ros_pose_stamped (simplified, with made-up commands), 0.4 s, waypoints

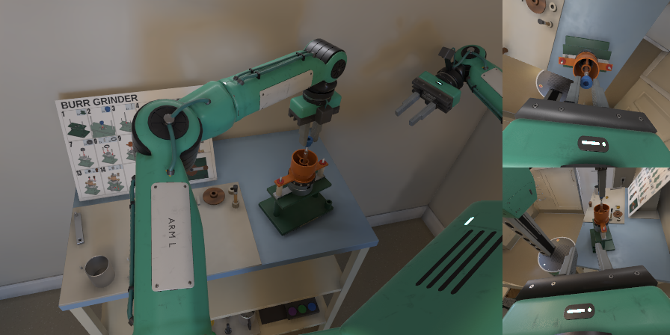R 665 -347 303, -31 82 -47, 93 36 1, 36. L 642 -79 282, 1 0 -100, 31 -95 0, 23. Base. Camera 26 197 841, 69 -15 -71, -18 -98 3
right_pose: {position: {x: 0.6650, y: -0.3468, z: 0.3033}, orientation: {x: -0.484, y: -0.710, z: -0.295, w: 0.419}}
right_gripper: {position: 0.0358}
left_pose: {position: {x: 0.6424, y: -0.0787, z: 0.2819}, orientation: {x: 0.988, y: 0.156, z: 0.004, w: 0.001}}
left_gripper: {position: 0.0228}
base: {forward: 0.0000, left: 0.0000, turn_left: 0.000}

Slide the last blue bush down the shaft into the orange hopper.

right_pose: {position: {x: 0.6652, y: -0.3467, z: 0.3033}, orientation: {x: -0.484, y: -0.710, z: -0.295, w: 0.419}}
left_pose: {position: {x: 0.6424, y: -0.0791, z: 0.2726}, orientation: {x: 0.988, y: 0.156, z: 0.003, w: 0.002}}
left_gripper: {position: 0.0000}
base: {forward: -0.0001, left: 0.0000, turn_left: 0.000}
